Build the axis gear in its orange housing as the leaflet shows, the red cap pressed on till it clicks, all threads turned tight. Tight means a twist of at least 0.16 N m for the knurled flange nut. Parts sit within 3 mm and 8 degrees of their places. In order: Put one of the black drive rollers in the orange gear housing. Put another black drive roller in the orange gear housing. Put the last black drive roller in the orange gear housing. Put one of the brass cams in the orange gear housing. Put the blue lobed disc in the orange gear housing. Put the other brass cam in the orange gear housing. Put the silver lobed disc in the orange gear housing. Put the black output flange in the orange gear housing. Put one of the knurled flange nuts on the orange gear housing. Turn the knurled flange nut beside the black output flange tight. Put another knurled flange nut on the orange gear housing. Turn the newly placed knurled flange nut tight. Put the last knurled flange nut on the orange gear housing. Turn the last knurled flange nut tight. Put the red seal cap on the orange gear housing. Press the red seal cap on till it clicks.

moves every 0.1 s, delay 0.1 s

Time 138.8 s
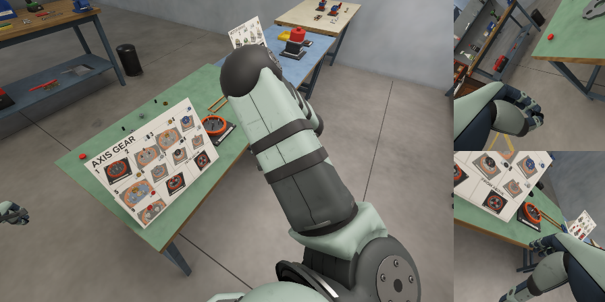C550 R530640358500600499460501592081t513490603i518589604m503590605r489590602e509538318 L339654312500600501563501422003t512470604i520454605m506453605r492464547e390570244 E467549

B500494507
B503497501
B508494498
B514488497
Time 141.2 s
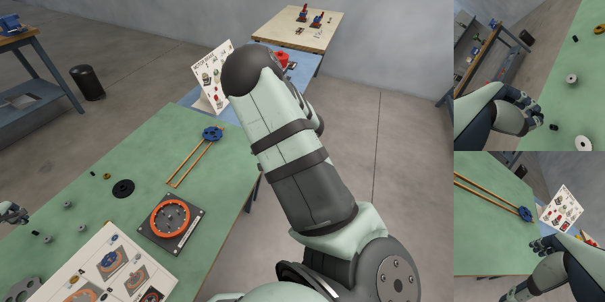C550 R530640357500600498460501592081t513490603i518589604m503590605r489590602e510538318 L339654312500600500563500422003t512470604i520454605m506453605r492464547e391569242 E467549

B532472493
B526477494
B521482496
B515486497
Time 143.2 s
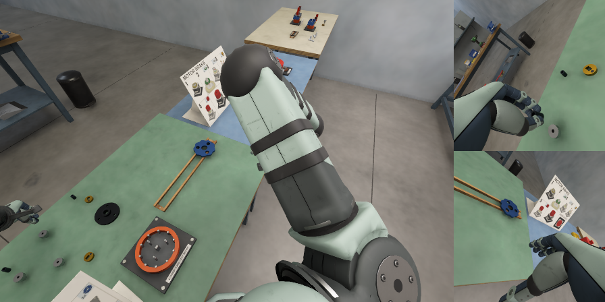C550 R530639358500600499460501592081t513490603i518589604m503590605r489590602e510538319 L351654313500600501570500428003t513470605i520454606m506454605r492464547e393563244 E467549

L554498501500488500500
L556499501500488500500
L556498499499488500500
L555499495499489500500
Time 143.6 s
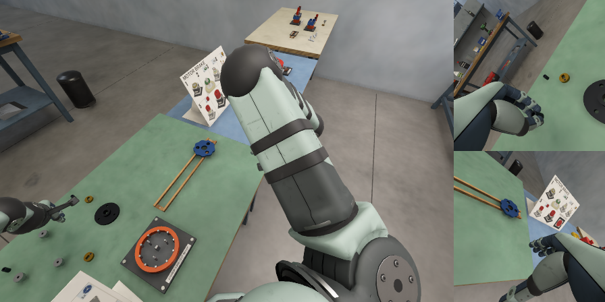C550 R530639358500600499460501592081t513490603i518589604m503590605r489590602e510538319 L371654314500600501580501440003t513470605i520454606m506454605r492464547e396558248 E467549

L556498491500489500500
L555499487500490500500
L553499483500491500500e518501518
L553499479499491500500
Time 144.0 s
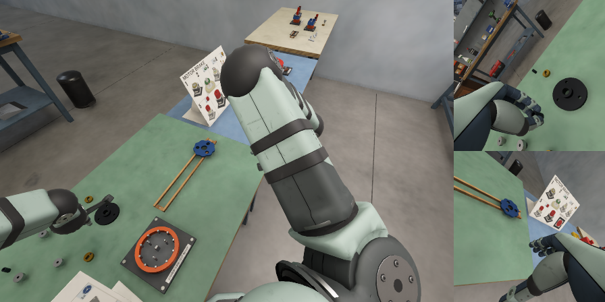C550 R530640358500600499460501592081t513490603i518589604m503590605r489590602e510538319 L396653309500600501588501453003t513470605i520454606m506454605r492464547e405555257 E467549

L551499478499491499500
L552499477500491499500
L551499477500492500500t500492498i499504499e540495524
L551499477500492500500e552489525
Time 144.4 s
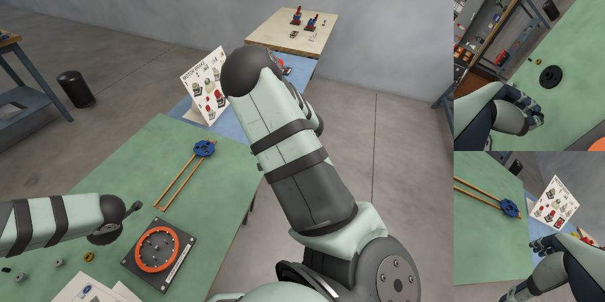C550 R530640358500600499460501592081t513490603i518589604m503590605r489590602e510538319 L415653302500600501593500463003t513470605i520454606m506454605r492464547e413555263 E467549

L551499477500492500500e556489522
L549499476499491500500e553495517
L545500478499492500500
L538501482500494500500
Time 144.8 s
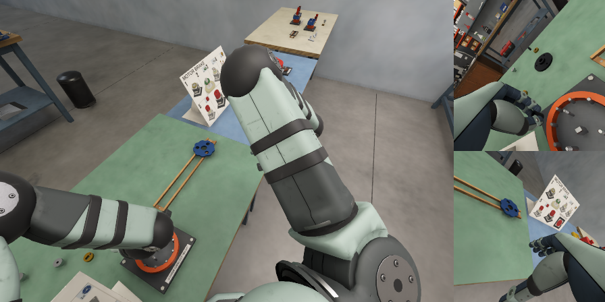C550 R530640358500600499460501592081t513490603i518589604m503590605r489590602e509539319 L438653292500600501597501475003t513470605i521454606m506454605r492464547e438551273 E467549

L526506487500496500500
L515509492500497500500
L507507496
hold
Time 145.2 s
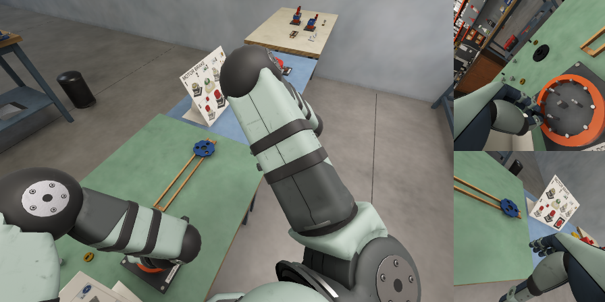C550 R530640358500600499460501592081t513490603i518589604m503590605r489590602e509539319 L446656288499600501598501480003t513470605i521454606m506454605r492464547e446555275 E467549

hold
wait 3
L499500498
hold
hold
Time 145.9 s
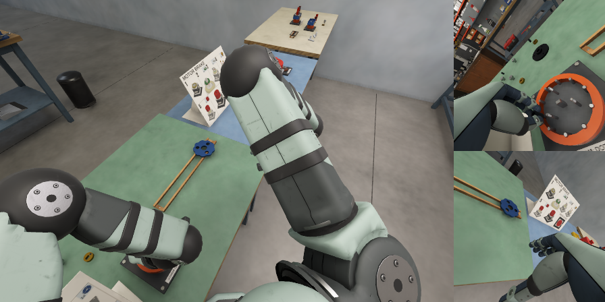C550 R530640358500600499460501592081t513490603i518589604m503590605r489590602e509539319 L446656288500600501598501480003t513470605i521454606m506454605r492464547e446555275 E467549

hold
E508502
E531508
E564516
E597524
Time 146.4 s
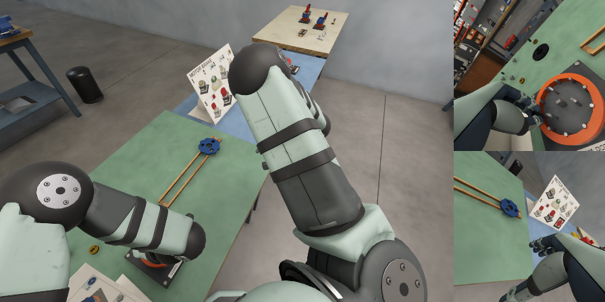C550 R538639356500600499466501594081t513490603i518589604m503590605r489590602e515538318 L450656292500600501596501473003t513470605i521454606m506454605r492464547e448555279 E470550

E620529
E627531
E617528
E589522
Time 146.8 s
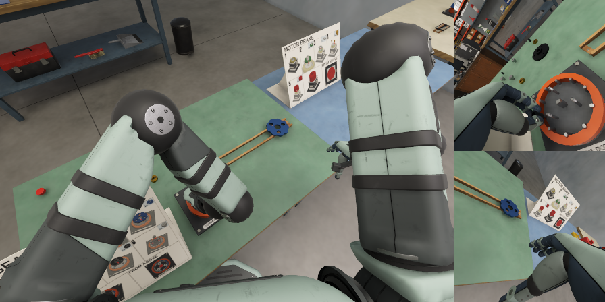C558 R597637321499600499520501598081t513490603i518589604m503590605r489590602e558536300 L488654311500600501569501428003t513470605i521454606m506454605r492464547e481552301 E501557

E553513
hold
hold
hold
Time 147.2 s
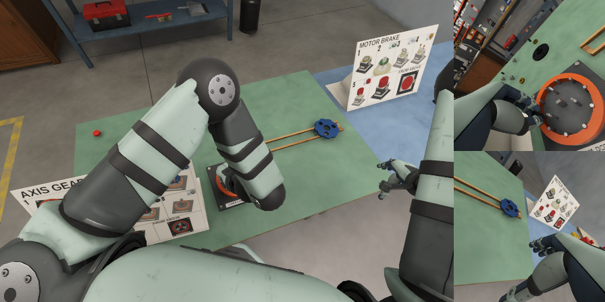C561 R611636303499600499537501593081t513490603i518589604m503590605r489590602e569535290 L503653313500600501555501416003t513470605i521454606m506454605r492464547e493552304 E512560

Lt499492497
hold
hold
L498504501
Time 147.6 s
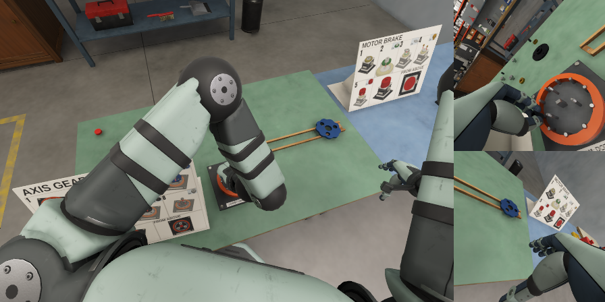C561 R612636302499600499537501593081t513490603i518589604m503590605r489590602e569535289 L503653313500600501554501416003t512470604i520454606m506453605r492464547e494551304 E512560

L498507503
L498509504
L498508504
hold
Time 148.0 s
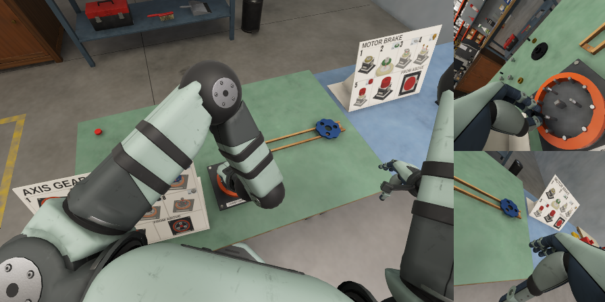C561 R612636302499600499537501593081t513490603i518589604m503590605r489590602e569535289 L503656314500600501554501416003t512470604i520454606m506453605r492464547e494553304 E512560

L499501500
hold
Lt501492497
hold
L499502499
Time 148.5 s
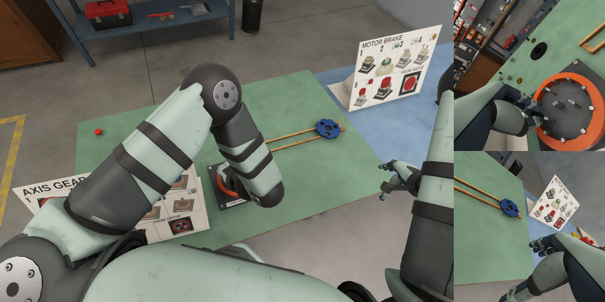C561 R612636302499600499537501593081t513490603i518589604m503590605r489590602e569535289 L503657315500600501554501416003t512470604i520454606m506453605r492464547e494554305 E512560

L499504499
L499505499
L499504500
hold
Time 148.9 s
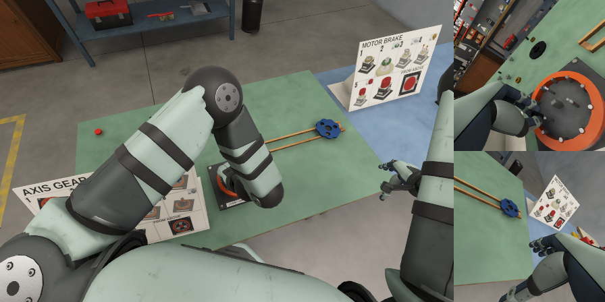C561 R612636302499600499537501593081t513490603i518589604m503590605r489590602e569535289 L503658315500600501554501416003t512470604i520454606m506453605r492464547e494556305 E512560

L499501499
hold
hold
L499505499
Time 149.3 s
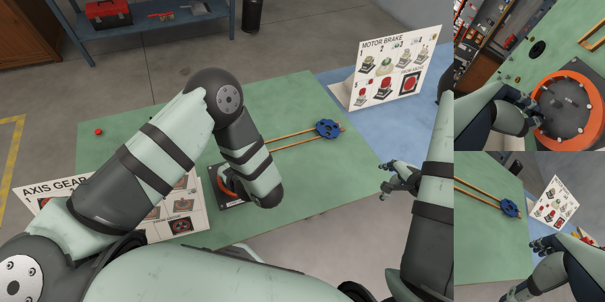C561 R612636302499600499537501593081t513490603i518589604m503590605r489590602e569535289 L503659315500600501554501416003t512470604i520454606m506453605r492464547e494556305 E512560

L499511499t502492498
L499515499e498518505
L500516499e496522507
L499514499e496519506
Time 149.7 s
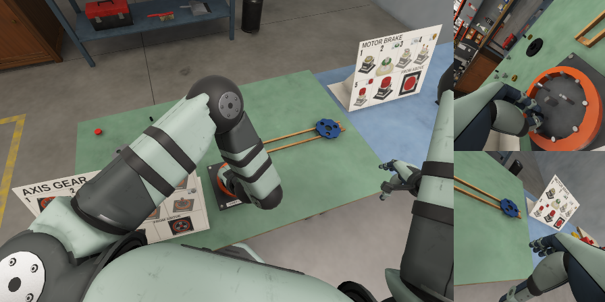C561 R612636302499600499537501593081t513490603i518589604m503590605r489590602e569535289 L503664315500600501554501416003t513470604i521454606m506453605r492464547e494563306 E512560

L499510499
L499505499
hold
L499500499
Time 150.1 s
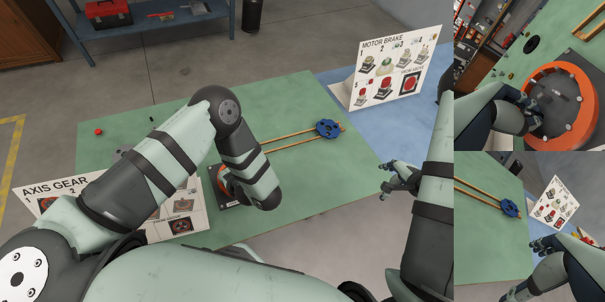C561 R612636302499600499537501593081t513490603i518589604m503590605r489590602e569535289 L503667315500600501554501416003t513470604i521454606m506453605r492464547e494566306 E512560

hold
hold
hold
Lt500496499i499502499m500502499
Lt499500500i500501500m500501500
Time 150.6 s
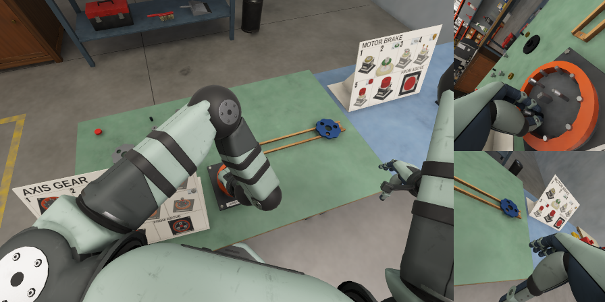C561 R612636302499600499537501593081t513490603i518589604m503590605r489590602e569535289 L503667315500600501554501416003t513470604i521454606m506453605r492464547e494566306 E512560

Lt500501500i500499500m500499500
Li500499500m500499500
Lt500501500i500499500m500499500
Lt500501500i500498500m500498500
Lt500505500i500494500m500494500
Lt500506499i499492499m500492499r500501504
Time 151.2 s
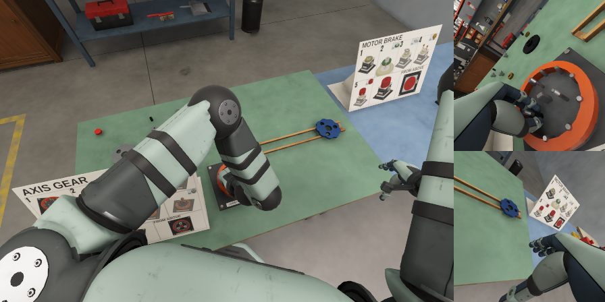C561 R612636302499600499537501593081t513490603i518589604m503590605r489590602e569535289 L503668315500600501554501416010t513473605i521451606m506450605r492464547e494566306 E512560

Lt500504500m500494500
Lt500501500i500497500m500498500r500501504
Lr500501504
Li500501500r500501504
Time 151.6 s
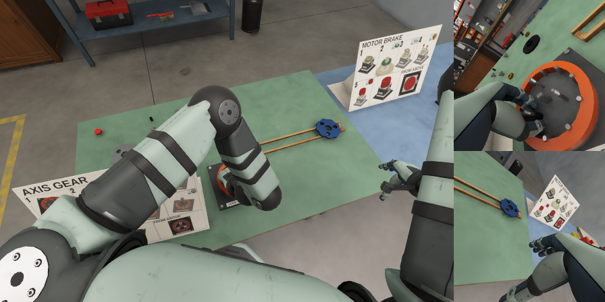C561 R612636302499600499537501593081t513490603i518589604m503590605r489590602e569535289 L503668315500600501554501416019t513477604i520445606m506445605r492465551e494566306 E512560

L499495499
L499487499
L498477501r500500501
L497468504500501499500
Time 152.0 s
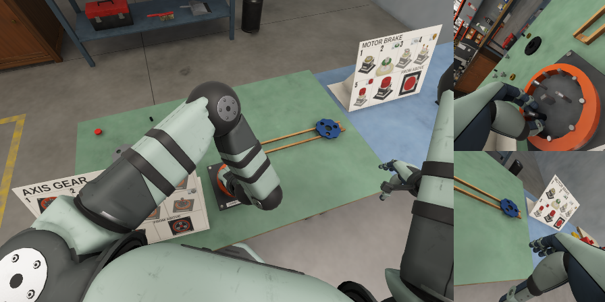C561 R612636302499600499537501593081t513490603i518589604m503590605r489590602e569535289 L503664315500600501554501416018t513476604i520446605m506445605r492466555e494564306 E512560

L494468517500503500500e484466504
L489478536500505500500
L486489552500507500500
L484496559500509500500
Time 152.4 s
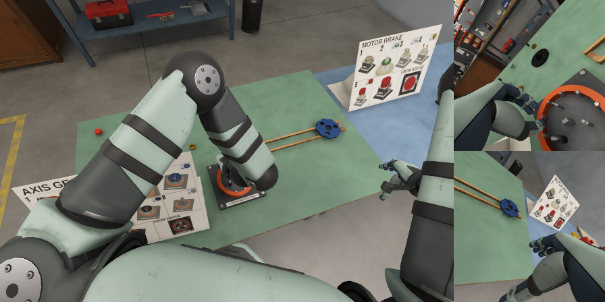C561 R612636302499600499537501593081t513490603i518589604m503590605r489590602e569535290 L499653328500600501549501413018t513476604i520446605m506445605r492466555e484551311 E512560

L483499561500510500500
L484500560500509499500e471496511
L484501561500509499500
L484501560501510500500
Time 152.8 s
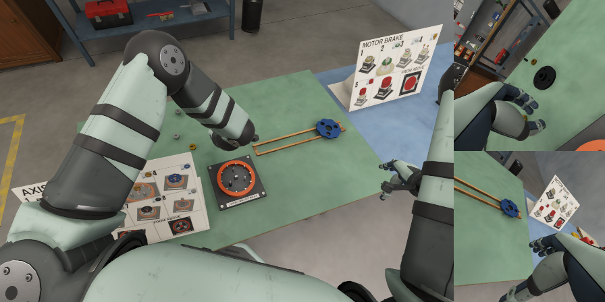C561 R612636302499600499537501593081t513490603i518589604m503590605r489590602e569535289 L494653350501600500538500408018t513476604i520446605m506445605r492466555e474549314 E512560

L483502560501510500500
L484503560500510500500
L484503561500509500500
L484503560500509499500
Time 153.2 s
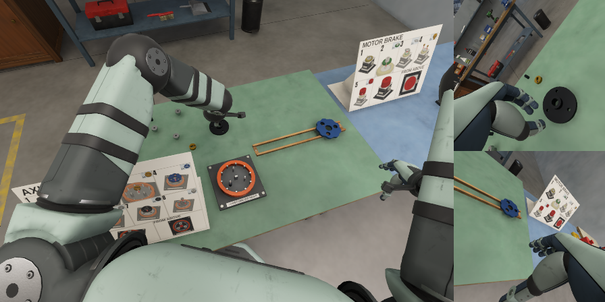C561 R612636302499600499537501593081t513490603i518589604m503590605r489590602e570535289 L487654379500600500524500403018t513476604i520446605m506445605r492466555e464554319 E512560

L481503557501509499500
L474504553501509500500
L463504541501508500500
L449504524500506500500
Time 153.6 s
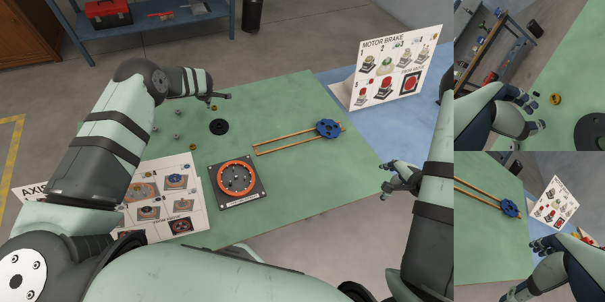C561 R612636302499600499537501593081t513490603i518589604m503590605r489590602e569535289 L478655400500600500513500401018t513476604i520446605m506445605r492466555e461564321 E512560

L441504506500503499500
L438504493
L437503486
L437503484
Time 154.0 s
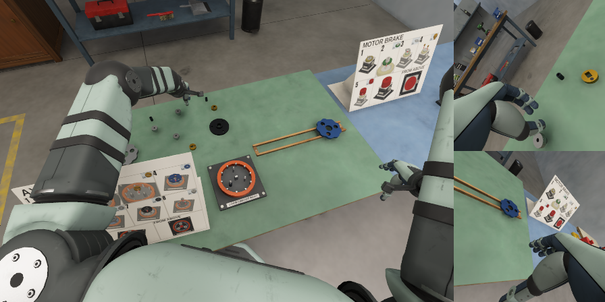C561 R612636302499600499537501593081t513490603i518589604m503590605r489590602e570535289 L450657401501600500509500400018t513476604i520446605m506445605r492466555e443565321 E512560

L439503484
L439503485
L444503486
L450504487
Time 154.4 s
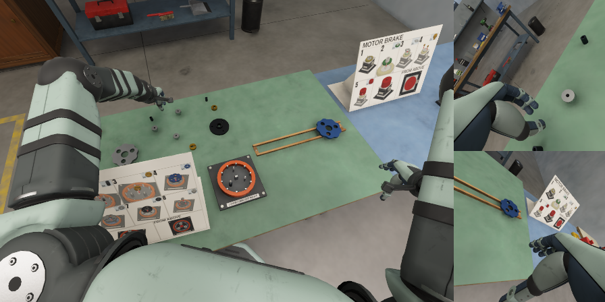C561 R612636302499600499537501593081t513490603i518589604m503590605r489590602e570535289 L426659395501600500509500400018t513476604i520446605m506445605r492466555e428563318 E512560

L462505490
L475508493
L487508495
L496504498
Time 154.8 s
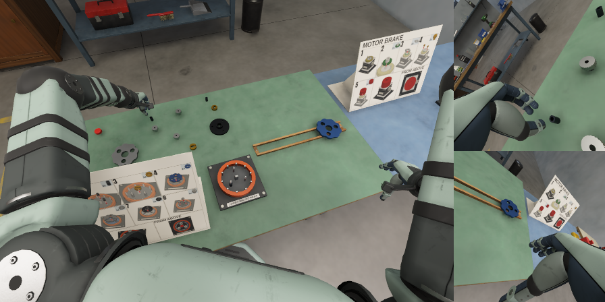C561 R612636302499600499537501593081t513490603i518589604m503590605r489590602e570535289 L414663393501600500509500400018t513476604i520446605m506445605r492466555e422566316 E512560

hold
hold
hold
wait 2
L502498498
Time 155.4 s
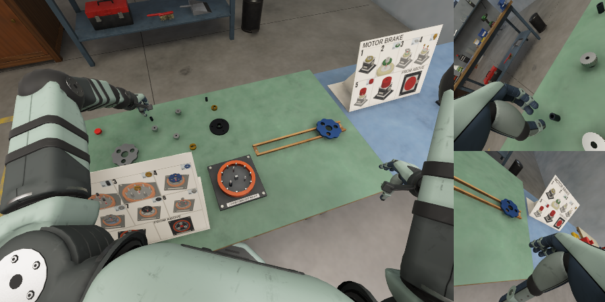C561 R612636302499600499537501593081t513490603i518589604m503590605r489590602e570535289 L413663393501600500509500400018t513476604i520446605m506445605r492466555e421566316 E512560

hold
hold
hold
L503506498t500502500i500498500m500498500
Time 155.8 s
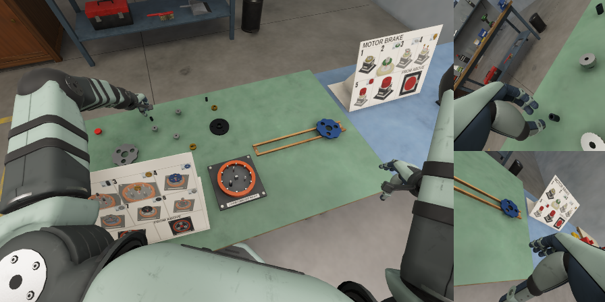C561 R612636302499600499537501593081t513490603i518589604m503590605r489590602e570535289 L414663392501600500509500400018t513476604i520446605m506445605r492466555e421566316 E512560

L506514498
L506518498
L504516499
L502514499
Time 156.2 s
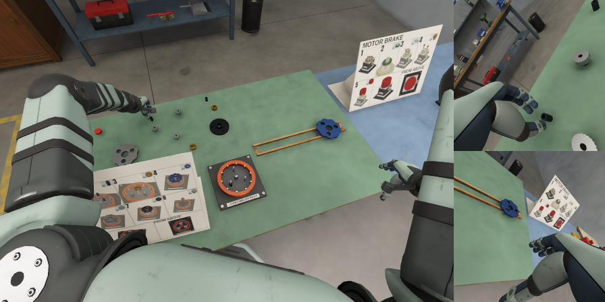C561 R612636302499600499537501593081t513490603i518589604m503590605r489590602e570535289 L415668392501600500509500400021t512478604i520444605m506444605r492466555e423570317 E512560

L501510499
L500505498
hold
hold
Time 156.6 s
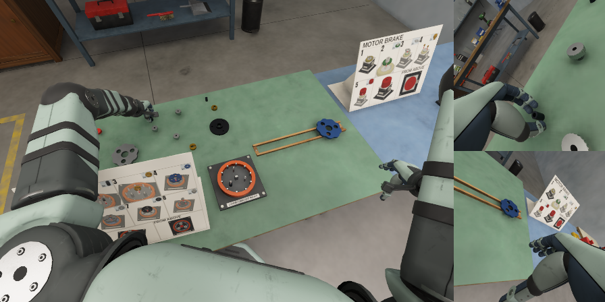C561 R612636302499600499537501593081t513490603i518589604m503590605r489590602e570535289 L416672392501600500509500400022t512478604i520444605m506443605r492466555e424575317 E512560

Lt500498500i500502500m500502500
Lt500494500i500505500m500505500
hold
Lt500495500i500505500m500505500
Lt500495500i500505500m500505500
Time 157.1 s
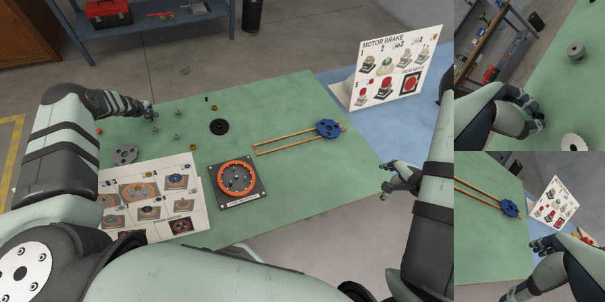C561 R612636302499600499537501593081t513490603i518589604m503590605r489590602e570535289 L416672392501600500509500400013t513473605i520448605m506448605r492466555e424575317 E512560

Lt500496500i500505500m500505500
Lt500495500i500506500m500505500
Lt500500499i500501500
Lt501495498i499503499m500502499
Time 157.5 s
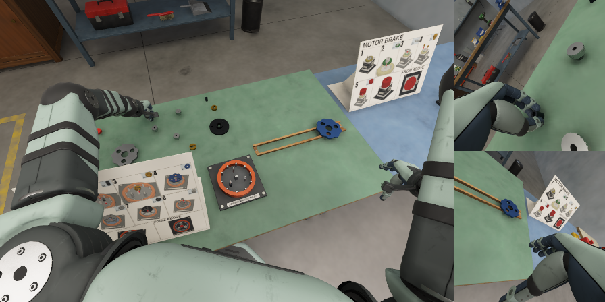C561 R612636302499600499537501593081t513490603i518589604m503590605r489590602e570535289 L416672392501600500509500400006t512471605i521452606m506453606r492466555e424575317 E512560

Lt501490497i498504498m499503498r500500498
L501498499t501489497m499502498
L501492499i499505498r500500497
L502483499m500503499
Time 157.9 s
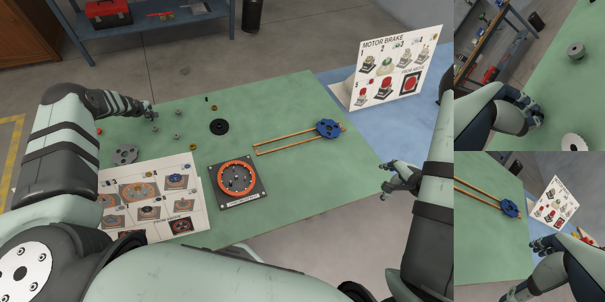C561 R612636302499600499537501593081t513490603i518589604m503590605r489590602e570535289 L416672392501600500509500400004t512469604i520452606m505453605r492466554e424574317 E512560

L509474501t502493498i499506498r500500498
L519471503m500504498r500500498
L535478507
L548488509r500500498
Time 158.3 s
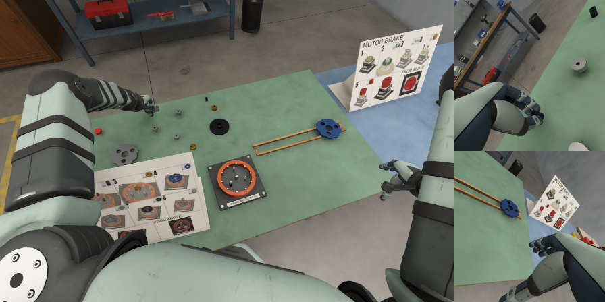C561 R612636302499600499537501593081t513490603i518589604m503590605r489590602e570535289 L421662394501600501509501400004t512469604i520452606m505453605r492466551e427565318 E512560

L556493511
L555493512t501492497m500503499r500500498
L555494511
L555494510
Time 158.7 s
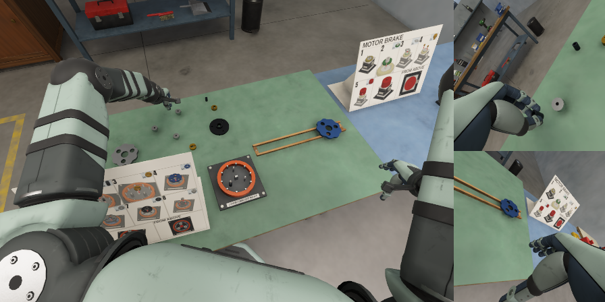C561 R612636302499600499537501593081t513490603i518589604m503590605r489590602e570535289 L443660399501600500509500400003t512469604i520452606m505453605r492466549e440564321 E512560

L556494510r500499499
L556493509
L554494502500501501500
L553493493
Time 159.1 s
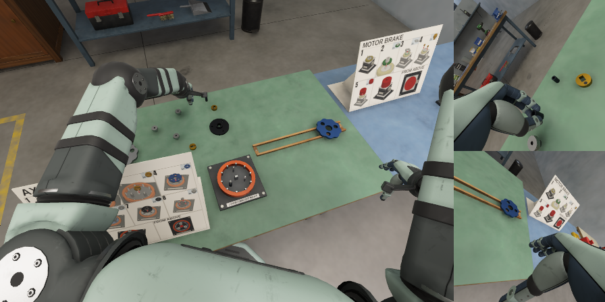C561 R612636302499600499537501593081t513490603i518589604m503590605r489590602e570535289 L463658403501600500509500400003t512469604i520452606m505453605r492465548e452567322 E512560

L546493477501502500500r500499499
L539492464e510478497
L529493454500502500500e504473496
L523494449499503500500e505473495
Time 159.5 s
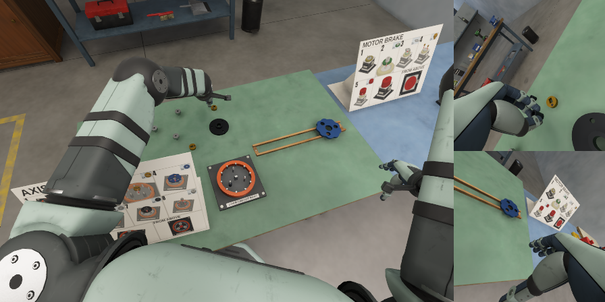C561 R612636302499600499537501593081t513490603i518589604m503590605r489590602e569535289 L485655393500600501506501400003t512469604i520452606m505453605r492464547e461559320 E512560

L520495447500503500500
L520495446500503500500
L519495448499503500500
L520495447499503500500
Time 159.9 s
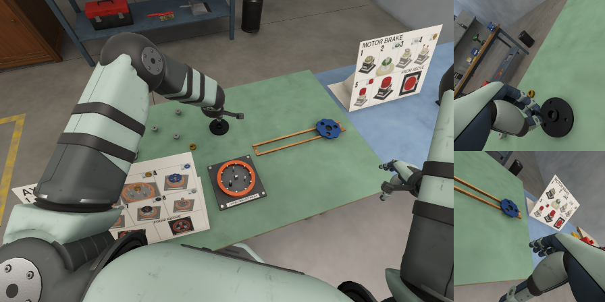C561 R612636302499600499537501593081t513490603i518589604m503590605r489590602e570535289 L494653372500600501502501400003t512469604i520452606m505453605r492464547e464549317 E512560

L520495447500503500500
L520495447500503500500
L520497447500503500500
L520498447499503500500
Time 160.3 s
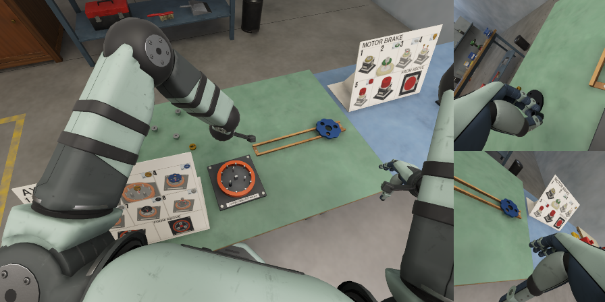C561 R612636302499600499537501593081t513490603i518589604m503590605r489590602e569535289 L502651353500600501498501400003t512469604i520452606m505453605r492464547e470544314 E512560

L520499447499503500500
L519499449500503500500e525505490
L517501453e519514496
L515503460500502500500e513521501
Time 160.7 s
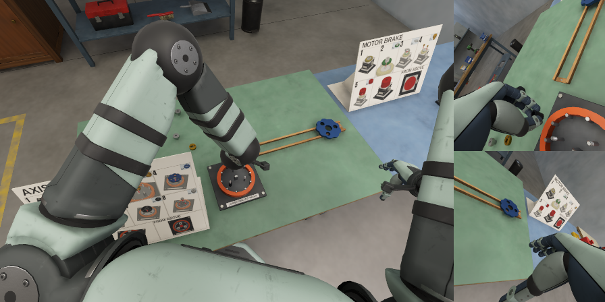C561 R612636302499600499537501593081t513490603i518589604m503590605r489590602e569535289 L512651329501600501493501400003t512469604i520452606m505453605r492464547e483545309 E512560

L510508473e507525505
L505512484e502523507
L501509493e500516505
hold
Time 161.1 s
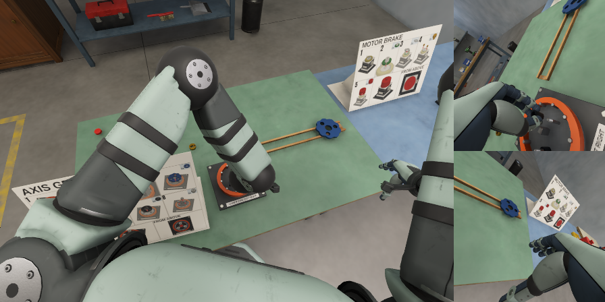C561 R612636302499600499537501593081t513490603i518589604m503590605r489590602e569535289 L516654319500600501491501400003t512469604i520452606m505453605r492464547e485553310 E512560

hold
hold
hold
hold
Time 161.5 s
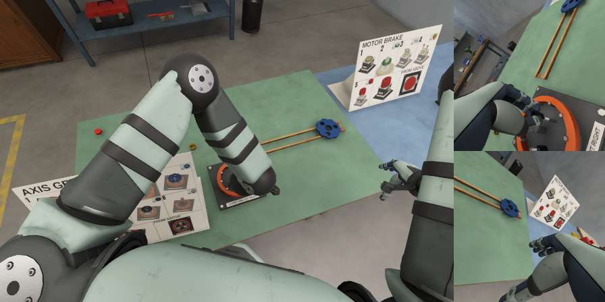C561 R612636302499600499537501593081t513490603i518589604m503590605r489590602e569535289 L516655319500600501492501400003t512469604i520452606m505453605r492464547e485555311 E512560

L497500500
hold
hold
hold
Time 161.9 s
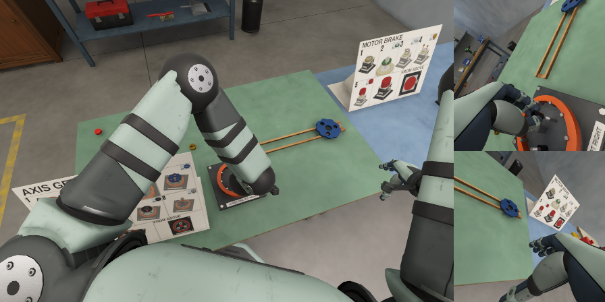C561 R612636302499600499537501593081t513490603i518589604m503590605r489590602e569535289 L515655319500600501492501400003t512469604i520452606m505453605r492464547e485555311 E512560

L499503499
L499507499
L499508499
L499507499
hold
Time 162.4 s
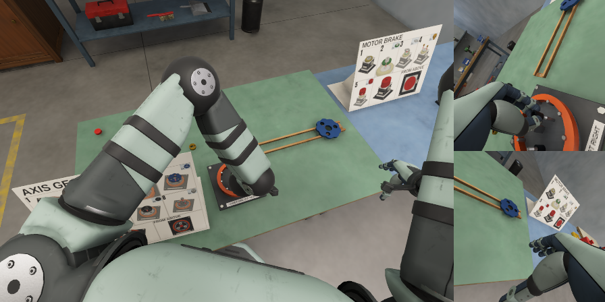C561 R612636302499600499537501593081t513490603i518589604m503590605r489590602e569535289 L515658319500600501492501400003t512469604i520452606m505453605r492464547e486557311 E512560

hold
hold
L499506499t502493498i499507497
L499512499
